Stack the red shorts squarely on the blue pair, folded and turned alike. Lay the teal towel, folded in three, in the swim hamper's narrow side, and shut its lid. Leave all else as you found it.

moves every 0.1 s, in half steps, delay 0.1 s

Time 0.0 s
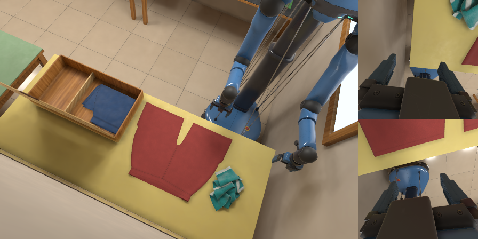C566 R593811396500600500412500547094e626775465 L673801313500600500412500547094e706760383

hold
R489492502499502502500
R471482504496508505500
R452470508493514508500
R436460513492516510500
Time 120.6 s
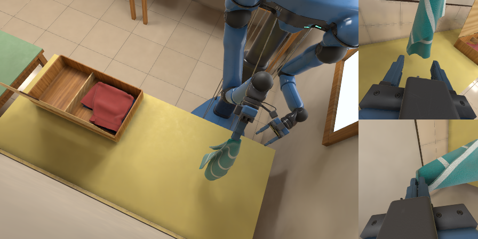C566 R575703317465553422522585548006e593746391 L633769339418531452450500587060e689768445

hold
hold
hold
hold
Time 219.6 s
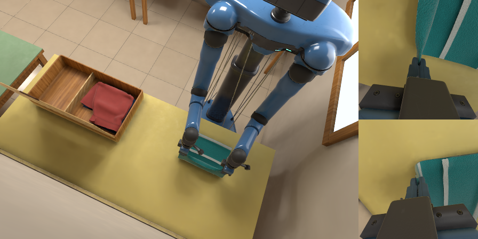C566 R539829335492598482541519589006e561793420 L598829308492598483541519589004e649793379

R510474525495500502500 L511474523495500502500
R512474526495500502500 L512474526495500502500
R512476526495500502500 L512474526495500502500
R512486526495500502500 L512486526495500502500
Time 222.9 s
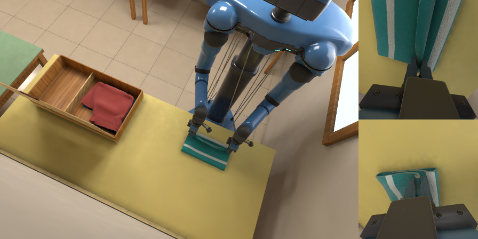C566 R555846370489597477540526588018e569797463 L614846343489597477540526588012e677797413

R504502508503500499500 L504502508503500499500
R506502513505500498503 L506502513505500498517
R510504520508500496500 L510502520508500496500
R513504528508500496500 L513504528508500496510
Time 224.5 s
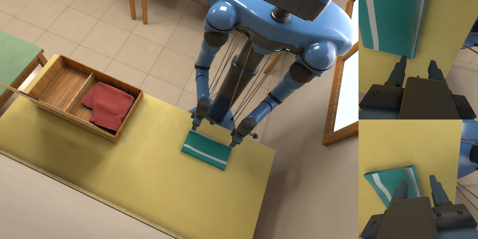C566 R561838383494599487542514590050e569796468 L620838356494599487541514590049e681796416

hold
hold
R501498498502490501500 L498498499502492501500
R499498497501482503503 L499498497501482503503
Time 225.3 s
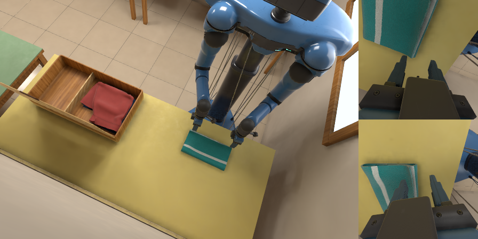C566 R561837382495599488522513597053e569796467 L619837355495599488522513597049e680796415

R499500496503464503500 L497500497503464503500
R498498495503464503503 L497498497503464503507
R498498495502464505500 L497498497502464505500
R499498496501464504500 L497498497502464505500
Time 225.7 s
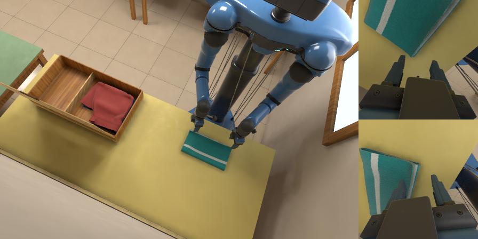C566 R560837381495599488494511599056e569796466 L619837354495599488494511599056e679796414

R499498496501464503500 L497498497501464503500
R499498497503464503503 L497500497501464503500
R499500496502464505500 L497500497502464505500
R500500494502464505500 L498500495502464505504
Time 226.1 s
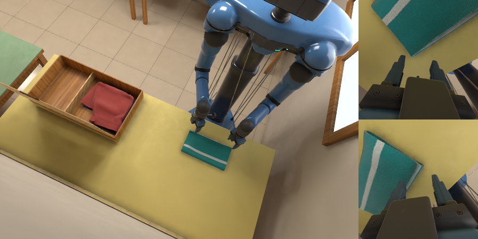C566 R560837380495599488466509594059e569796464 L618837354495599488466510594056e678797414

R499500496503464503500 L498500495503464503500
R499500496503464503503 L497500497503464503505
R499500496502464505500 L495498496502464505500
R499500496501464504500 L495498496502464505500
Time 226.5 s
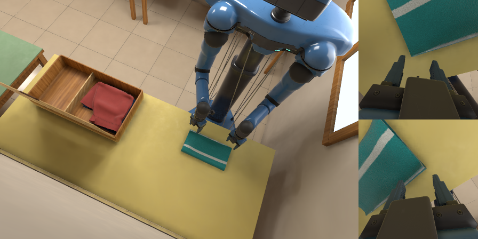C566 R560837379495599489441506580062e569797463 L617837353495599489441506580061e677797413

R500500494501466503500 L495500496501464503500
R500500494503466503500 L495502496501464503503
R498500493503464503500 L495502496503466503500
R500502494503464503504 L497502497503464503500
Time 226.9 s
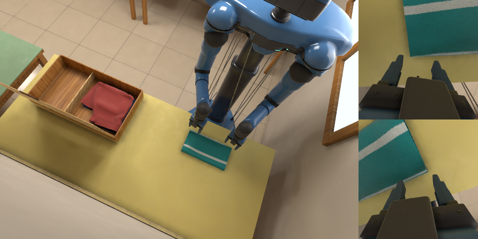C566 R560837378495599489421503561062e569797461 L616837352496599489420503561064e675797412

R500502494502464505500 L495500496503464503500
R500502494501464504505 L495500496501464504500
R500502494501464503500 L495502496501464504500
R502500494503464503500 L494502498503464503504
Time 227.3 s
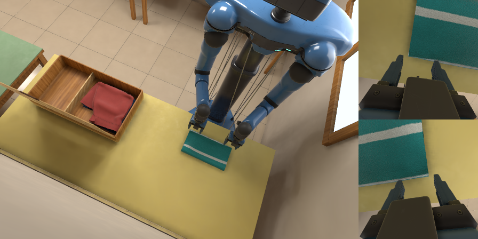C566 R560838376495599490407499536067e569797460 L615838351496599490407500536064e674797410

R502500494503464503500 L493502495503464503500
R500502494501464503503 L495502496503464503505
R500504494501464503500 L495502496501464504500
R502502494502464505500 L494502498501464504506
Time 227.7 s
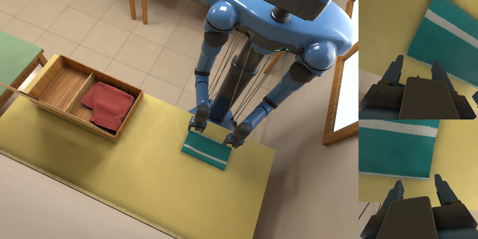C566 R560838375496599490400497509070e569797458 L614838350496599491400497508064e673797409

R504502495502464505500 L496502499503466503500
R502502494501464503500 L494502498503466503500
R502502494501464503500 L494504498501464503500
R502504494503464503503 L494504498501464503500
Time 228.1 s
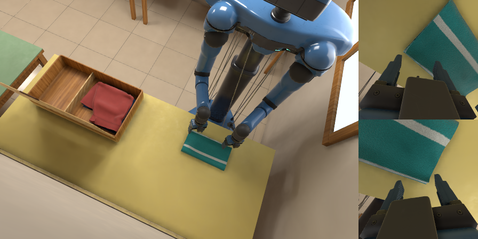C566 R561839373496599490402494480070e568798457 L613839349496599491402494481070e672798408

R502504494503464503500 L494504498501464503503
R504504495501464503500 L494504498503464503500
R504506495501464503500 L496504501503464503500
R504506495501464503500 L496506501501464503500
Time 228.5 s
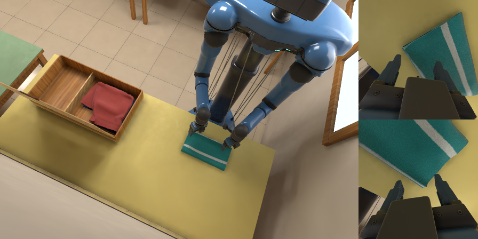C566 R561840372496600491412492453072e568798455 L611840349496600491412493454073e671798407

R504506495501464503500 L494506500501464503500
R503506497501464503500 L494506500501464503500
R501506496503464503500 L492506499501464504500
R504506495503464503503 L492506497501464504503
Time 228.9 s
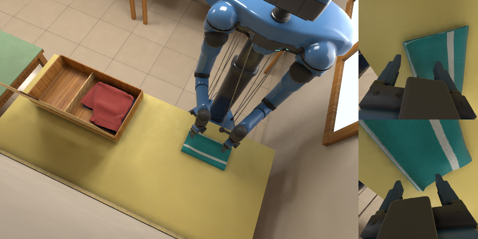C566 R562841371497600491429491431073e568798455 L610841349497600492428492431073e670798407

R504506495501464503500 L494508498503464503500
R504508495501466503500 L496508501503466503500
R503506497501474503500 L496504501501474503500
R503504499501482503500 L497502501501482503500
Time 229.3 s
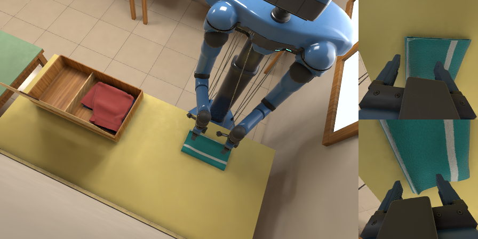C566 R563843370497600492451491413076e568798453 L609843349496600492451491413076e670798406

L499502502500490500500
R500500500500498500500
L500500500
hold
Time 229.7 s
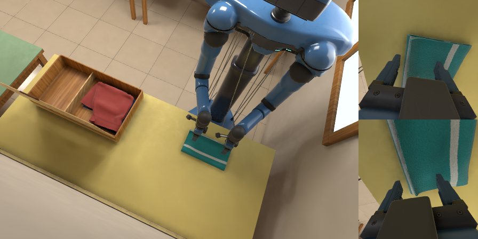C566 R563844370496600492458491409076e568798453 L608844349497600492459491409076e670798406

hold
R500506500 L500506500
R500512500 L500514500
R500520500 L500520500
R500524500 L500524500
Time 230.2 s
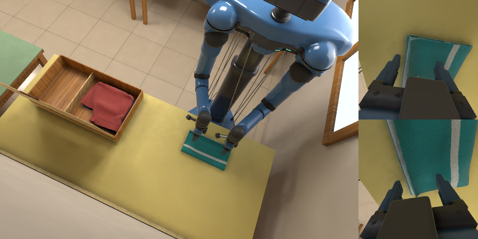C566 R563845370496600492458491410076e568798453 L608845349497600492458491409076e670798406

R500526500 L502526501
R500526500 L500524500
R500520500 L500520500
R500512500 L500512500
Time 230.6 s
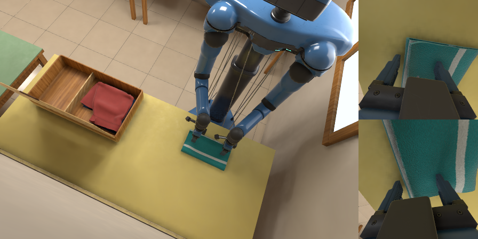C566 R563851370496600492458492410076e568798454 L608851349497600492458491409076e670798406

R500506500 L500506500
hold
hold
R500502500500500500492 L500502500502500501492
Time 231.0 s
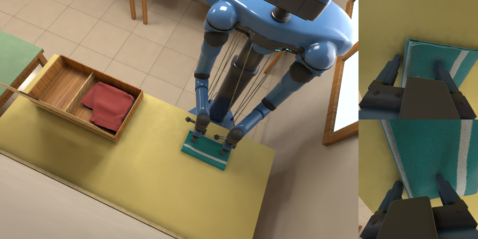C566 R563852369496600492458491410076e568798454 L608852349497600492458491409076e670798406

hold
hold
hold
hold
